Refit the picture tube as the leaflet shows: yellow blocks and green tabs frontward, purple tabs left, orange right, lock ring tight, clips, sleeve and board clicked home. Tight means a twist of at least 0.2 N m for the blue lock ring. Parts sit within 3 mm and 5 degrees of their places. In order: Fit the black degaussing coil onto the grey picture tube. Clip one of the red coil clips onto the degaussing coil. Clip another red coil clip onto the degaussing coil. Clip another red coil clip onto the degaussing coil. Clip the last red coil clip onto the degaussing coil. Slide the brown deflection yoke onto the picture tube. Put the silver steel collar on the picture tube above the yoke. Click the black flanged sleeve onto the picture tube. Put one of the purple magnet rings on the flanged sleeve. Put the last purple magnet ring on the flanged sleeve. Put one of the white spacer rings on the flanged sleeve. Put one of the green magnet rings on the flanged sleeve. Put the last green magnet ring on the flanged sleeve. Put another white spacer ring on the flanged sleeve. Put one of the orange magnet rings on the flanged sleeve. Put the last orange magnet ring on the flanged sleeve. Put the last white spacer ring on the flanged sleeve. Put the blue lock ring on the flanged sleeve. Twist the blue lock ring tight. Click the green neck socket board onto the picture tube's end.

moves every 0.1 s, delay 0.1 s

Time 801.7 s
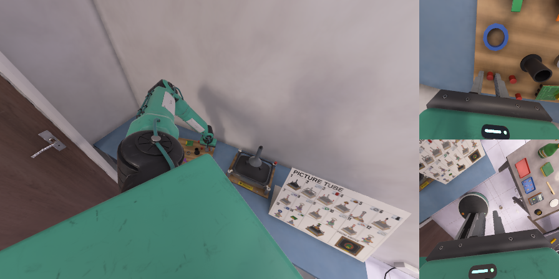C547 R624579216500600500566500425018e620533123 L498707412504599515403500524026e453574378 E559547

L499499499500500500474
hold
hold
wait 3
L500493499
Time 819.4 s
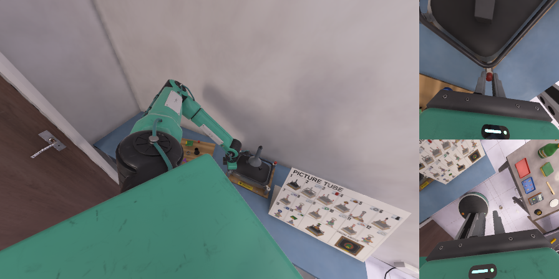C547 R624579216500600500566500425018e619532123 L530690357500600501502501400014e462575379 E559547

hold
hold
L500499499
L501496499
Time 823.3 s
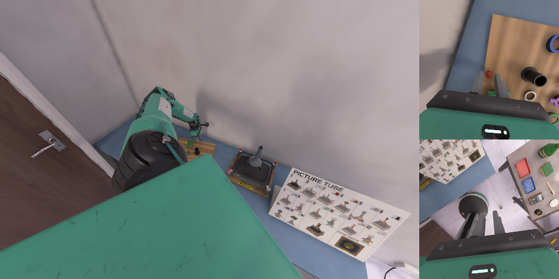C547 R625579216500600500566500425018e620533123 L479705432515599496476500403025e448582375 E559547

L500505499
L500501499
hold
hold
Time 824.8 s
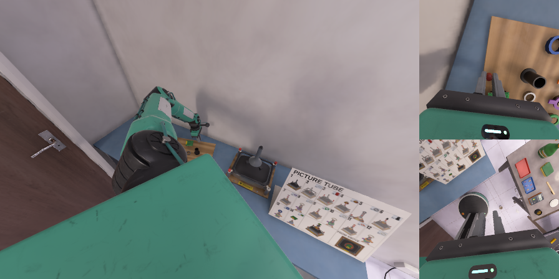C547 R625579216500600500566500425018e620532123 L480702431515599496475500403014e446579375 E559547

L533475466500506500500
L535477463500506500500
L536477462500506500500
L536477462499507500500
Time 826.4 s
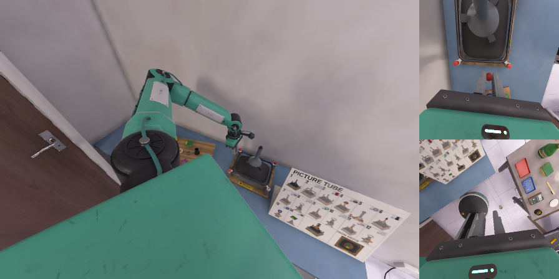C547 R624579216500600500566500425018e620533123 L539665372513599492442501419014e451564379 E559547

L535477463500506499500
L536477462499507499500
L535478463499507500500
L535477463500507500500
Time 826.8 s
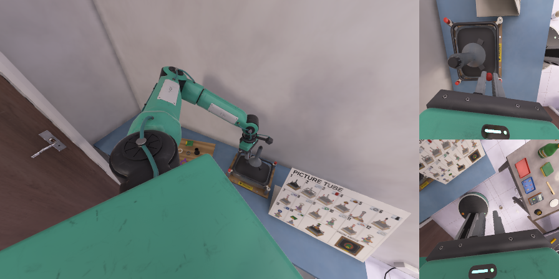C547 R624579216500600500566500425018e620533123 L554656357512599490434501425014e465562381 E559547

L536477463500506500500e546493499
L536479462500507500500
L535482463500507500500
L531494466500506499500
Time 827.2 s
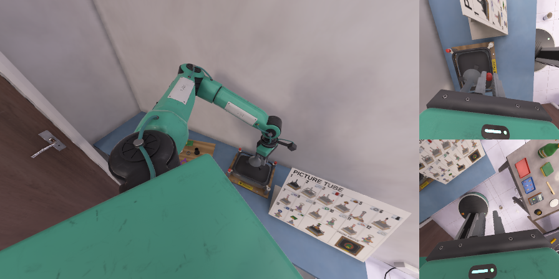C547 R624579216500600500566500425018e619533123 L570646342511599489427501432014e483559381 E559547

L527508471500505499500
L518528480e533514491
L510543489500502500500e526521491
L503552496e518526492
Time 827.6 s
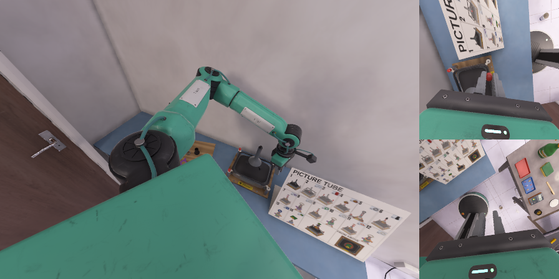C547 R624579216500600500566500425018e619533123 L581650330510599489422501437014e499562378 E559547

L499555499e514528492
L499551501
L499545501
L499532500
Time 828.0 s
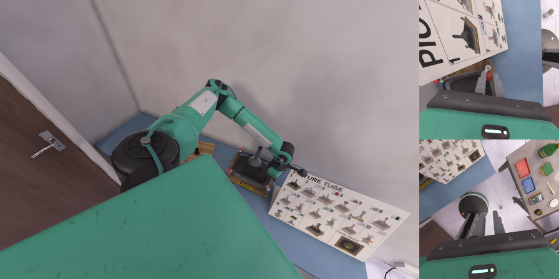C547 R624579216500600500566500425018e619533123 L582672329510599488422500438014e505573375 E559547

L498521500
L499508500
L499502500
hold
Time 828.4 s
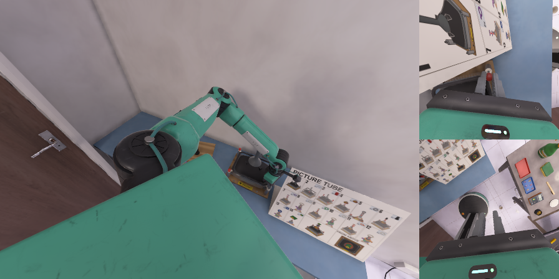C547 R624579216500600500566500425018e619533123 L582682329510599488422501438014e507579373 E559547

hold
hold
hold
L498499500
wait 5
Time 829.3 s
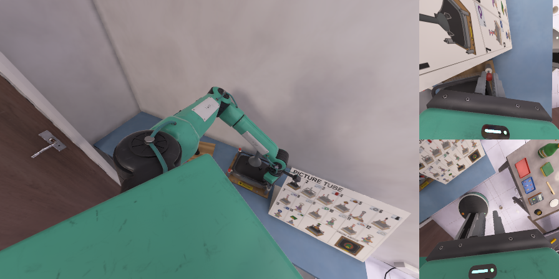C547 R624579216500600500566500425018e619533123 L582682329510599488422501438014e506579373 E559547

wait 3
L499502499
L500504499500500501500
L500505499
L500505500
L499505500
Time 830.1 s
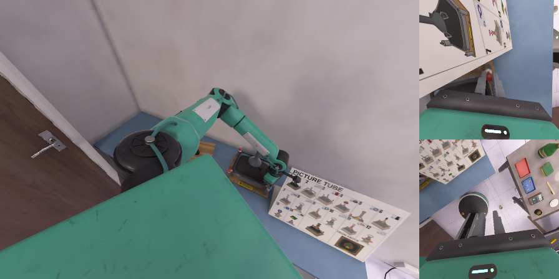C547 R624579216500600500566500425018e619533123 L583684329509599488422500438014e508580372 E559547

L499505500
L499504500
L499504500
hold
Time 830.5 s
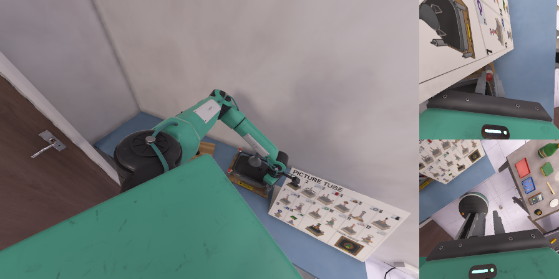C547 R624579216500600500566500425018e619533123 L583686329509599488422500438014e508581372 E559547

hold
hold
L499502500
L499505500
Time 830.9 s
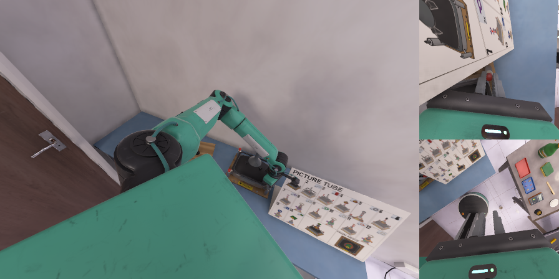C547 R624579216500600500566500425018e619533123 L583687329509599488422500438014e508582372 E559547

L499507500
L499508500
L499507499
L499510499
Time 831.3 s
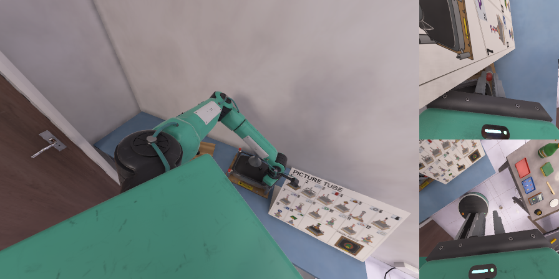C547 R624579216500600500566500425018e620533123 L583689329509599488422500438014e509583371 E559547

hold
hold
L499506500
L499503500
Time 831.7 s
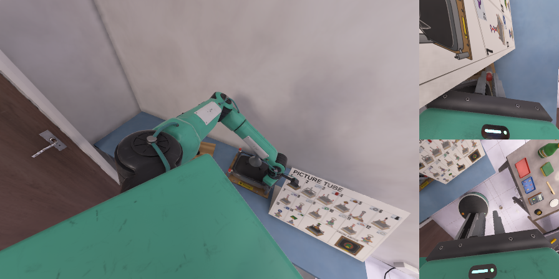C547 R625579216500600500566500425018e620533124 L583689329509599488422500438014e509583371 E559547

L499499500
L499496499
hold
hold
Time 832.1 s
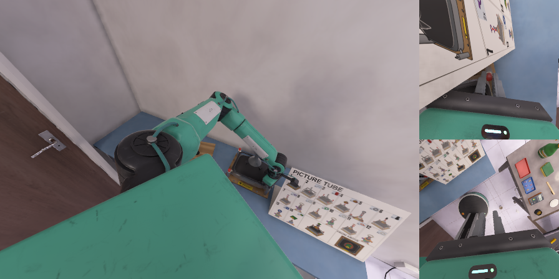C547 R624579216500600500566500425018e619533123 L582689329509599488422500438014e508583371 E559547

hold
hold
hold
L499496499500500500512
hold
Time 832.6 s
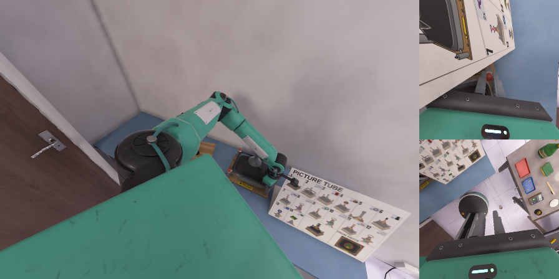C547 R624579216500600500566500425018e619533123 L582689329509599488422500438014e508583371 E559547

hold
hold
L499499501
L499493501e502494501
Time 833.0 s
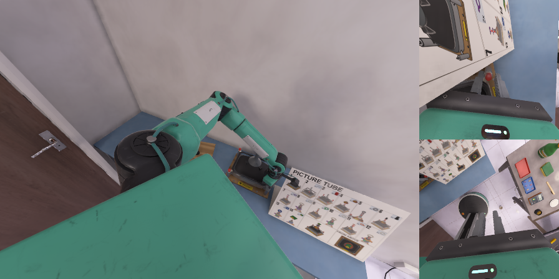C547 R624579216500600500566500425018e619533123 L583688329509599488422500438026e508583372 E559547

L499484500
L498470500500499500500
L495458501500498500500
L489451507499493499500
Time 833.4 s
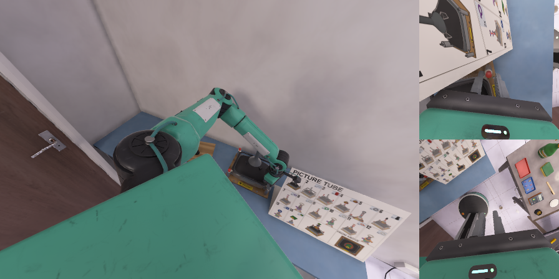C547 R624579216500600500566500425018e619533123 L582682329509599488422500437026e507578373 E559547

L481453512499487499522
L471463520499479499500e459480514
L464475525498474498500e452484512
L460486527498471498500
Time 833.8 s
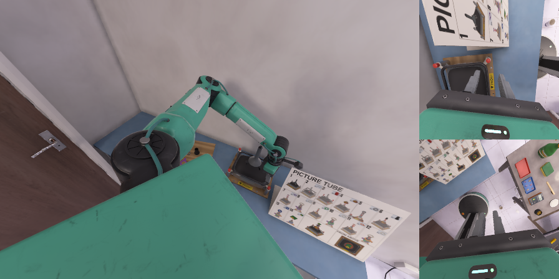C547 R624579216500600500566500425018e619533123 L576663334513599490435501424048e494569379 E559547

L460491528498471498500
L459494528499470497500
L460495528499470497500
L460495528500470497500
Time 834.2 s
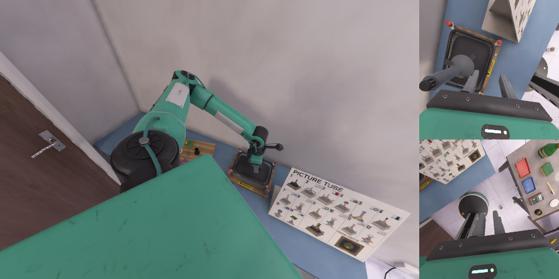C547 R624579216500600500566500425018e619533123 L559658345520598494472500404048e470566381 E559547

L460494529500470497500
L459494529500471497500
L459494529500471497500
L459494529501470498500
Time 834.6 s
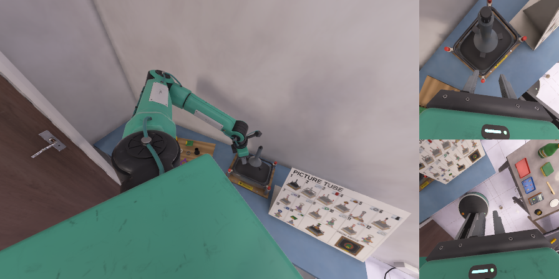C547 R624579216500600500566500425018e620533123 L543656357525597504515500401048e448564378 E559547

L460494529502471498500
L459494528502471498500
L458494529502470497500
L458494528502471498500
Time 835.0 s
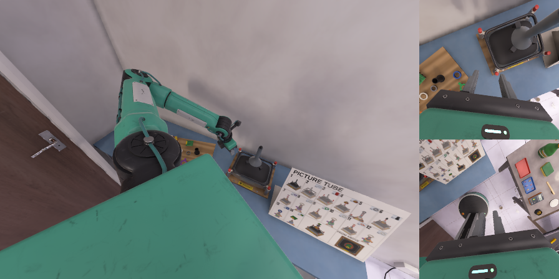C547 R625579216500600500566500425018e620533123 L526654370524596517555500417048e429561372 E559547

L457494529502470498500
L458493529503470498500e473495483
Re501501501 L458494528503471499500e475497483
L458494527503471499500
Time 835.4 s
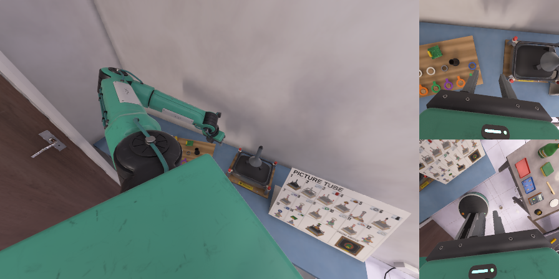C547 R625578216500600500566500425018e620532123 L506650384516594531588500453048e413556362 E559547

L458493528503471499500
L456494527503471500500
L456493527503471500500
L456494527503470500500
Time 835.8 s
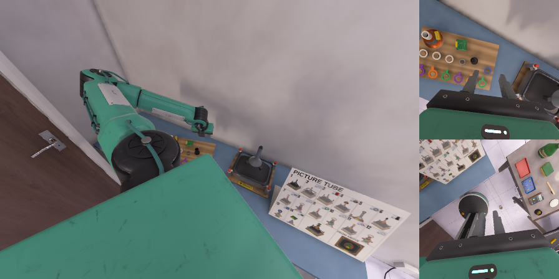C547 R625579216500600500566500425018e620533123 L491649394505592538599500488048e407555357 E559547

L456494527503470501500e491502492
L456493526503470501500e491503492
L456493526503470501500e494502494
L456493525503471502500e497501497
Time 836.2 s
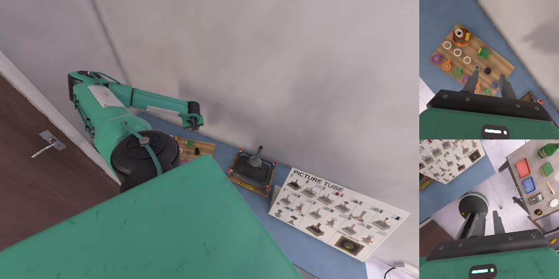C547 R625579216500600500566500425018e620533123 L472647406487591540595500531048e402555352 E559547

L456493524503471502500e499502499
L457493524503470502500e501502501
L457493524502470502500e504502504
L457493524502470503500e506502506
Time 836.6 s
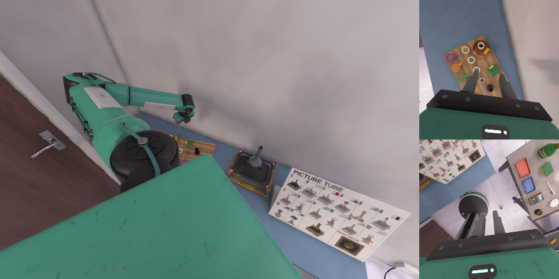C547 R625579216500600500566500425018e620533123 L454644416469589534573500568048e401556351 E559547

L457493523502471503500e506502507
L458493523501471503500
L460493522501472503500
L465494518501476503500
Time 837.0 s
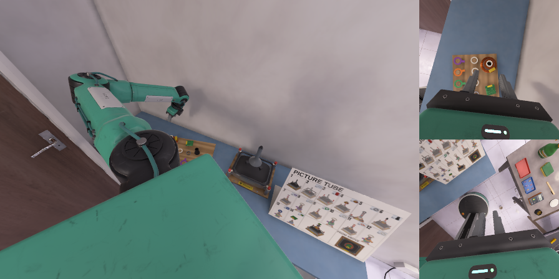C547 R625579216500600500566500425018e620533123 L436642427454587518538500593048e404557354 E559547

L471495514501480502500
L480496509501486501500
L488496505500492501500
L494497501500497501500
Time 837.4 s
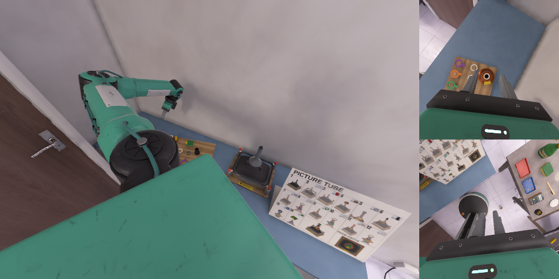C547 R625579216500600500566500425018e620533123 L423640434448585504507500600048e408557358 E559547

hold
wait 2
L500499499
hold
L501499499
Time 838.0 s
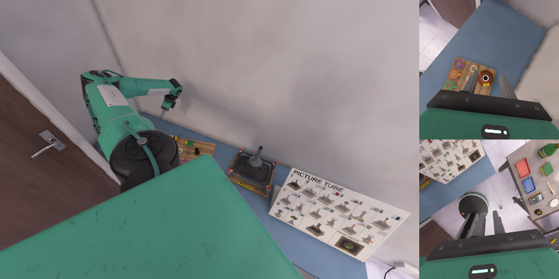C547 R625579216500600500566500425018e620533123 L422640434447585503506500600048e409557358 E559547

hold
hold
hold
R499501498 L500500498
R499504498e500502501 L500504498e501507500
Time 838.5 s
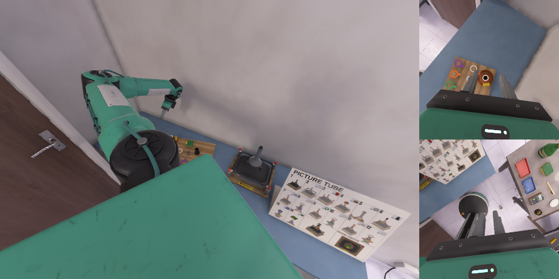C547 R625579216500600500566500425018e620533123 L422640434447585503506500600048e409557358 E559547

R500510498e500508501 L500509498e500514500
R500516499e500515501 L499514499e501518501
R500521499e501521501 L499519499e502520501
R500524499e501523501 L500524499e503520503
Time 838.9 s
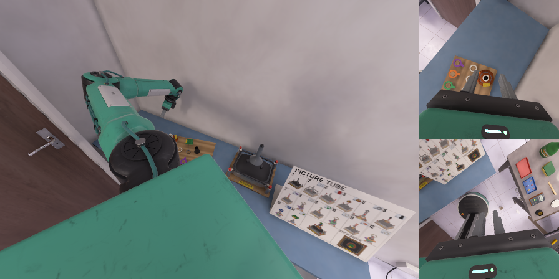C547 R625579216500600500566500425018e620531123 L422640434447585503506500600048e409556358 E559547

R499526498e501523500 L500525499e503521503
R499522498e500521500 L500521498e502521501
R499519498e500520501 L500518498e501521500
R500520498e501522501 L499520498e501522501
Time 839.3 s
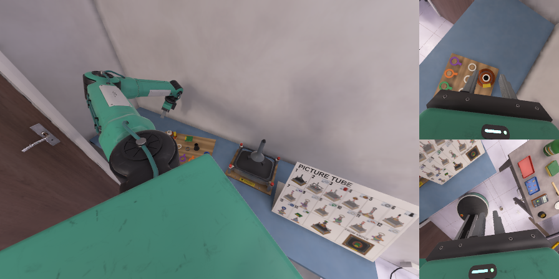C547 R625581216500600500566500425018e620532123 L422642434447585503506500600048e409556358 E559547

R500519498e501520501 L499518499e501521501
R500518498e500518501 L500517499e501519501
R499519499e500519501 L500518499e501520501
R499521499e501522501 L500520499e501523501
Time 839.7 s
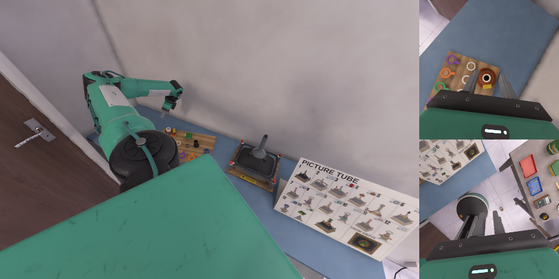C547 R625581216500600500566500425018e620532123 L422642434447585503506500600048e409556358 E559547

R499520498e501522501 L500519499e501522501
R500520498e500520501 L500519499e501519501
R500521498e500521501 L499520498e501521501
R500522498e501523501 L500521498e501524501
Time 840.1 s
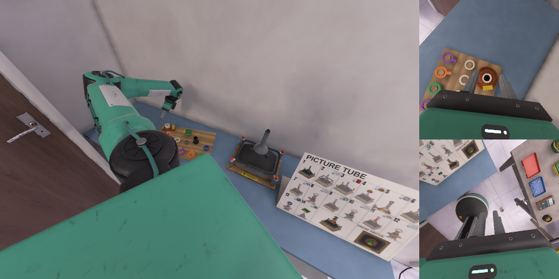C547 R625581216500600500566500425018e620532123 L422642434447585503506500600048e409556359 E559547

R499520499e501521501 L500519498e501521501
R499519499e500519501 L500518499e501520501
R500521498e500521501 L499521499e501522501
R500522498e501523501 L499521499e501523501
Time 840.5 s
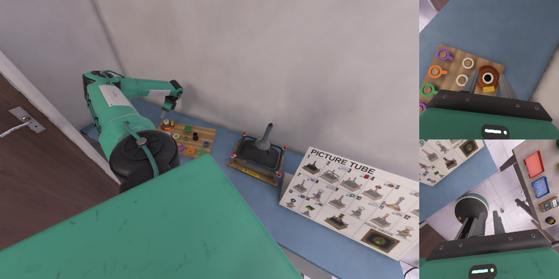C547 R625580216500600500566500425018e620532123 L423642434447585503506500600048e409556359 E559547

R500520499e501521501 L500518499e501521501
R499515499e500518501 L500513499e499520500
R499509498e500513501 L500509498e499516499
Le499508500
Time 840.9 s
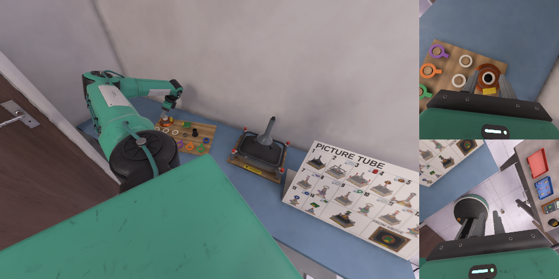C547 R625579216500600500566500425018e620532123 L422640434447585503506500600048e409556358 E559547

hold
L499499499
hold
hold
hold
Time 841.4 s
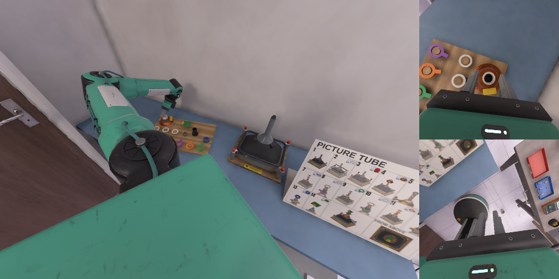C547 R625579216500600500566500425018e620532123 L422640434447585503506500600048e409558358 E559547

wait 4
L500504499500499500500
L500509500
R500500499 L500513500
L500514500501500500500
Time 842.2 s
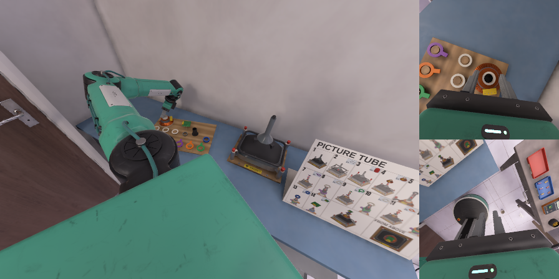C547 R625579216500600500566500425018e620532123 L422642435447585502505500600048e410558359 E559547

L499511499
L499506499
L500502499
hold
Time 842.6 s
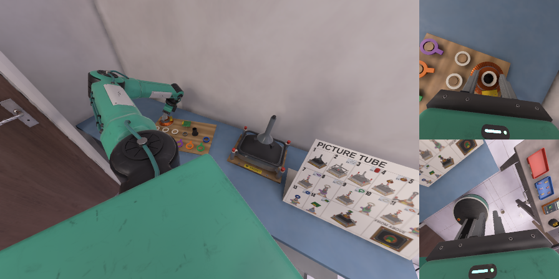C547 R625579216500600500566500425018e620532123 L422647435447585503505500600048e412558360 E559547

hold
L500499499500500500460
L500498498500500500460
L500498498500500500460
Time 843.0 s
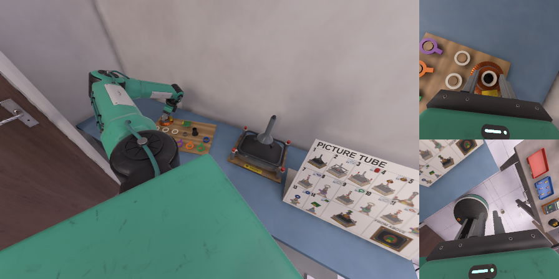C547 R625579216500600500566500425018e620533123 L422648435447585503505500600042e412558361 E559547

L499498499500500500490
L500498499500500500490
L500498499500500500490
hold
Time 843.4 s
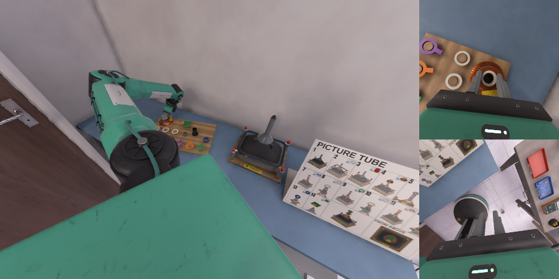C547 R625579216500600500566500425018e620532123 L422648435447585503505500600033e412558361 E559547

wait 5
L500497498
hold
hold
hold
L500491499
